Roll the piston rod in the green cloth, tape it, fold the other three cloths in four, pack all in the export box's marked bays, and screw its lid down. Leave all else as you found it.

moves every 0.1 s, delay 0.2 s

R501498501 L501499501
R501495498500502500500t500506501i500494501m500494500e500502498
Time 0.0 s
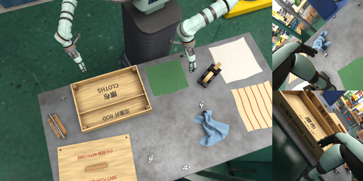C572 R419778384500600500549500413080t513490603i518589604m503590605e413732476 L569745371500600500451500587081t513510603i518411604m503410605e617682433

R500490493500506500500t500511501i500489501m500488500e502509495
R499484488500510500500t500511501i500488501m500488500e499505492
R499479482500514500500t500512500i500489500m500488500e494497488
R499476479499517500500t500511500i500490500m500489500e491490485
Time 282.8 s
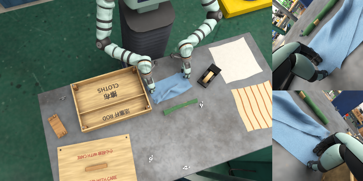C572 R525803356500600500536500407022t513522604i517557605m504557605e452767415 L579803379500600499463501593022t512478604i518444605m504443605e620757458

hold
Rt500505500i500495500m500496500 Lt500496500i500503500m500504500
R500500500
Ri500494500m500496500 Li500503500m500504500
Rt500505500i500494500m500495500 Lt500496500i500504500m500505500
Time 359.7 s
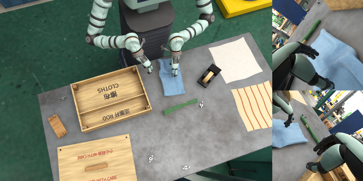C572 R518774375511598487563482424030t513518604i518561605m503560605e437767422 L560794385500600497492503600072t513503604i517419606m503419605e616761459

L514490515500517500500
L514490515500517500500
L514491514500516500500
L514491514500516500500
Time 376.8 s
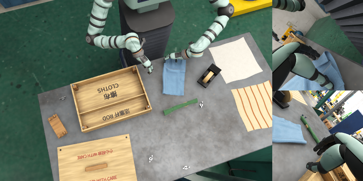C572 R518773375511598486563482425030t513518604i518561605m503560605e437767422 L559801403483599500598517503065t511502605i518425606m503426605e632744456

L502502502500503503500t501495500i500502500
L502502502500503503500t501494500
L502502503500503502500t501494501i500503500m500502500
L503502502501503502500t501483499i500510499m500506499
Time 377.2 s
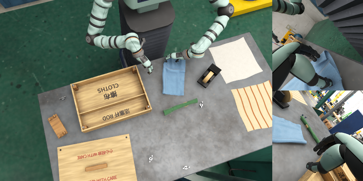C572 R518773375511598487563482424030t513518604i518561605m503560605e437767422 L560801403481598500598519498056t512497604i518428606m504429605e632745457

L503502502501503503500t502474497i500516498m500510498
L502502502500503503500t502478497m500509498
L502501502500503502500t501488498i500509499m500509499
Lt500499500m500507500
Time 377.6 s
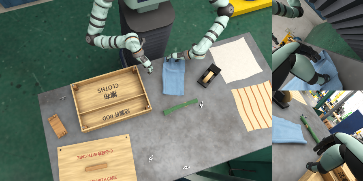C572 R518774375511598487563483424030t513518604i518561605m503560605e437767422 L561802404478598502597522494028t513479603i518440605m504436604e631745457

L500498501t500503501m500505501
Lt500505502i500500501m500503501
Lm500502501
hold
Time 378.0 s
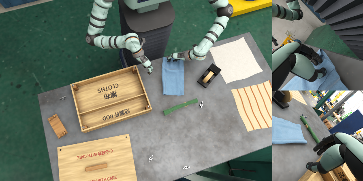C572 R518773375511598487563482424030t513518604i518561605m503560605e437767422 L562802404477597502597523492017t513474603i518446604m504444604e631746457

Lm500502500
hold
L500500501500500498500
L499500501499500496500t499502500
L498501501499500493500
L498502501499500491500
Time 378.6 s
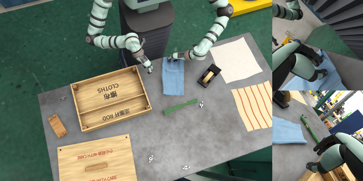C572 R518773375511598487563482424030t513518604i518561605m503560605e437767422 L562802404479598502597521492017t513475604i518445605m504446605e631745456

L498502501499500491500
L498502501499500491500
L499502501499500493500
L499502501500500496500
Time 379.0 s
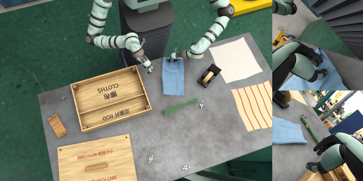C572 R518773375511598487563482424030t513518604i518561605m503560605e437767422 L561803404492600501599508492017t513475603i518445605m504446605e631742453

hold
Lt500503501
hold
hold
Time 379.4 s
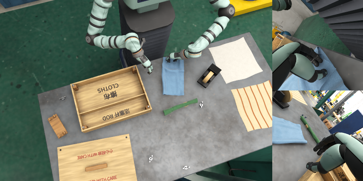C572 R518773375511598487563482424030t513518604i518561605m503560605e437767422 L561803404497600501600503492017t513476603i518446605m504446605e631741452

R502501504499498499500t500506500i500494500m500494500 L501501500500496505500
R505504508498495498500t500511500i500489500m500489500 L501500500500492510500
R507506512497493497500t500504500i500498500m500499500 L502500500500491511500
R509508515496492495500i500498500m500499500 L502500500500491511500t499502501
R509510516495491494500t500503500i500496500m500496500 L502500500500491511500
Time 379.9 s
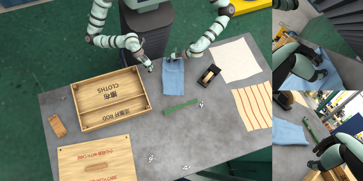C572 R520775377515598485567479429015t513525604i518554606m503553605e435767425 L561803403487599500599513501018t514476603i518446605m504446605e633744456

R509510516495491495500t500502499i500496499m500497499 L502500500499491511500
R509510516496491495500t501507498i500494498m500497499 L501501500499490511500t499504501i500496501m500495501
R509511516496491494500t500503500i500498500m500498500 L501501500499491511500t499511501i500490501m500490501
R509511516496491494500t500502500i500498500m500499500 L501501501499495507500t499519500i500485500m500486500
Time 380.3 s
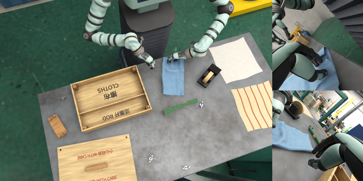C572 R525780384525595481574469441011t513527604i518551605m503552605e431768431 L562802403471596496595529514018t513476604i518445605m504446605e634748464

R509511515496491495500t500504499i500497499m500498499 L500502501499498502500t500523500i500487500m500487500
R509511514496491494500t500500501i500500501m500499500 Lt500525500
R510511514496491493500t500501500i500499500m500499500 Lt500525500i500497500
R511512514496491493500t499498501i500502501m500500501 Lt500524499
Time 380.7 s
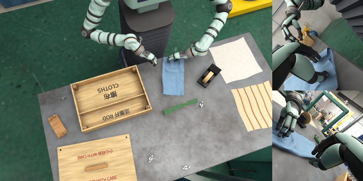C572 R529786391538590479578457455006t513530604i518549605m503550605e427768436 L561801403467594493592534518041t513484603i518430606m504430605e633750467

R511512513496492493500 L502504501500500501500t499524499
R511512512497492493500 Lt500523498
R512513511497492492500
R513513510497493492500 Lt500521498
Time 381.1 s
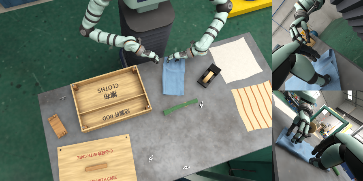C572 R534792397550584479578446468008t513529604i518550605m503550605e426767437 L561801403467594493592534518049t513491604i518430606m504430605e634749467

R515511508497494494500
R518508504498495496500
R520506500499497498500 Lt500517498
R522505498 Lt500515497
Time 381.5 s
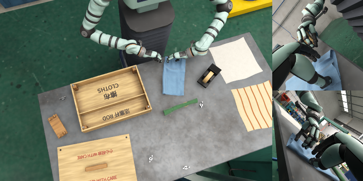C572 R540796400558579480575439476008t513529604i518550605m503550605e428768435 L561800403467594493592534518051t513493604i518430606m504430605e634749467

R521504497 Lt500514497
R516502498 Lt500513497
R510500499 Lt500512498
R505501499
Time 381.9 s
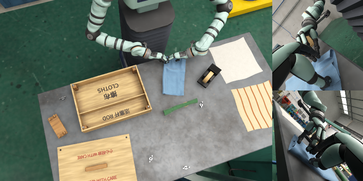C572 R548799399559579481575438477007t513529604i518547605m503550605e436771433 L562801402467594493592534518049t513492602i518430606m503432605e634749467

R502501500 Lt500512499m500495500
R501503500i500505502 Lm501494500
R501505500i500506502 Lm501493500
R502505500i500507502 L499504502m501492500
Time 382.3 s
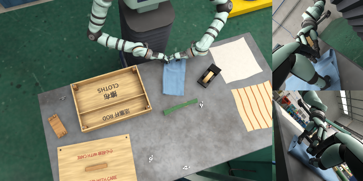C572 R549800399559579481575438477006t513529604i518546604m503550605e437771433 L562801402467594493592534519047t513492601i518430606m503434605e634749467

R502505500 Lt499512500m501491501
R501503500i500507501m500499500 Lm502490501
R501502500i500508501 Lm502489501
Lm502489500
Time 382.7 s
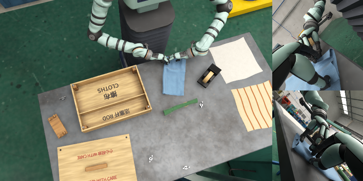C572 R549802399559579481575438477007t513529604i517547605m503550605e437772433 L562801402467594493592534519048t513492601i518430606m503433605e634749467

Ri501509502
Lm502489500
Ri501510503m501500500
Lm502489500
hold
Rt501499501i500509502
R502500499 L498503502t499512499m502488499
R502501499i500509501 L497502502
Lt498512499m502488499
Rt500497501
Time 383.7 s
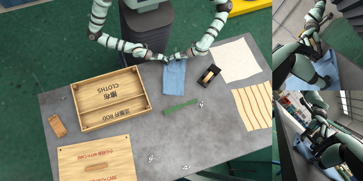C572 R549802399559578481575438477006t513530604i518549606m504549605e437772433 L562801402466594493592534519050t513492601i518430606m503431605e634749468

Lm502487500
Rt499496501i500510502m500501500
Rt499495501
L499503502t499510500m502487500
L500503502m502486500
Rt499494500 L501503502
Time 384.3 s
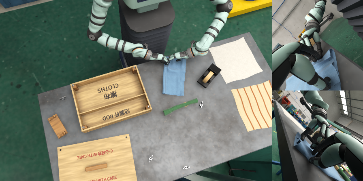C572 R549802399559578481575438477006t513531604i518549605m504550605e437772433 L562801402466594493592534519052t513494601i518430606m503430605e634749468

L503503501t499510500m502488500
L504503501
Rt499494501 L504503501
Rt499494502i500506501 L504503501t499510500m502493501
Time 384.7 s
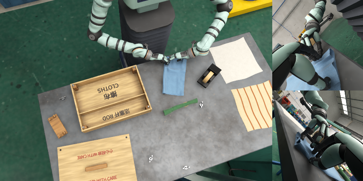C572 R549802399559578481575438477008t513530604i518552606m504550605e437772433 L564801402466594493592534519054t513494601i518430606m504425605e634749468

Ri500505501 L505503501m501495501e501498500
Rt499493502i500504501m500499500 L505503501m501498501
Ri500502500 L505503501m501500500
Ri500501500 L505503501m501503500
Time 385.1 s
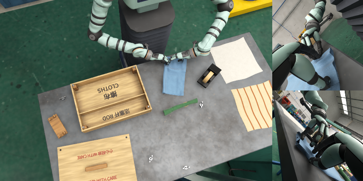C572 R550802399559579481575438477009t513531604i518554606m504550605e438772433 L566801402466594493592535519055t513493601i518430606m504421606e635748468

Rt498492502i500499500 Lm500504499
Ri500496499 Lt499512499m499506499
Rt498491502i500495499 Lm499506499
Lm499504500
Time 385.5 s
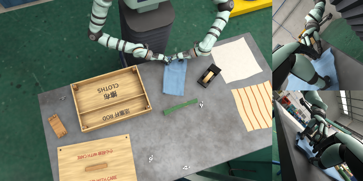C572 R550802399559579481575438477009t514530604i518554606m504549605e438772433 L566801402466594493592535518052t512492601i518430606m505425605e635748468

Ri500497499 L502502500
R499500500t497491501
R498496500i500499500 L502498501
R498491499 L502493501t500511500
